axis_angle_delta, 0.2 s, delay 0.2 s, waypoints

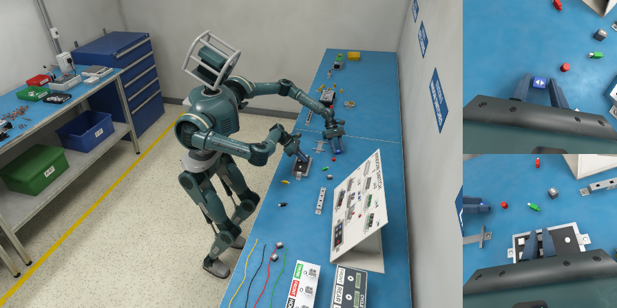R 471 125 57, 71 9 -70, 12 -99 0, 11. L 599 314 23, 47 -49 -74, -72 -69 0, 37. Base. Camera 822 -1228 1101, -41 70 -59, 89 46 -6

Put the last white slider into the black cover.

right position: 0.0 0.0 0.3; rotation: -0.53 -0.02 0.85 0.5; gripper: 2.0
left position: 0.0 0.0 0.0; gripper: 1.4
base: 0.0 0.0 0.0
